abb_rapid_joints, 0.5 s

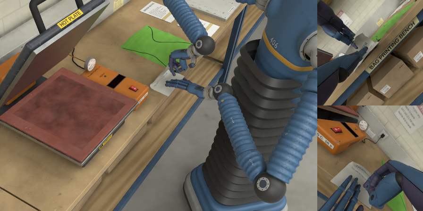R joints 80 46 -106 143 -137 116 -37, 438 -198 929, 5 -5 -100, 68 -73 7, 0, tips 22 47 90, 15 42 142, 7 34 80, -9 31 71. L joints 39 34 -86 132 -1 -58 52, 389 -112 821, 22 -27 -94, -59 73 -34, 31, tips 62 -120 84, 27 -161 111, 4 -172 117, -18 -163 112. Torso joints 456. Camera 1074 1242 2157, -27 -68 -68, -95 28 11
T_ROB_R: MoveAbsJ [80.2,45.9,-106.3,142.6,-137.1,115.6,-37.5], vmax, fine, tool0;
T_ROB_R: g_MoveTo 0.0;
T_ROB_R: Set_thumb [22.1,47.0,90.2];
T_ROB_R: Set_index [15.4,42.0,142.2];
T_ROB_R: Set_middle [6.7,34.4,80.2];
T_ROB_R: Set_ring [-8.6,31.1,70.6];
T_ROB_L: MoveAbsJ [38.7,33.7,-86.2,132.3,-1.1,-57.8,51.9], vmax, fine, tool0;
T_ROB_L: g_MoveTo 30.8;
T_ROB_L: Set_thumb [61.6,-120.5,83.8];
T_ROB_L: Set_index [27.0,-160.6,110.8];
T_ROB_L: Set_middle [4.4,-171.9,117.0];
T_ROB_L: Set_ring [-18.4,-162.7,111.8];
Set_torso [456.4];

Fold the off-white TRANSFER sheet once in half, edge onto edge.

T_ROB_R: MoveAbsJ [80.2,45.8,-106.3,142.6,-137.1,115.6,-37.5], vmax, fine, tool0;
T_ROB_R: Set_thumb [22.3,47.6,90.7];
T_ROB_R: Set_index [14.8,41.8,142.0];
T_ROB_R: Set_middle [6.6,34.5,80.2];
T_ROB_R: Set_ring [-8.6,31.1,70.5];
T_ROB_L: MoveAbsJ [39.7,31.7,-86.2,129.5,-0.5,-57.0,52.0], vmax, fine, tool0;
T_ROB_L: g_MoveTo 30.9;
T_ROB_L: Set_thumb [61.7,-120.5,83.8];
T_ROB_L: Set_index [26.9,-160.9,110.6];
T_ROB_L: Set_ring [-18.5,-163.1,111.4];
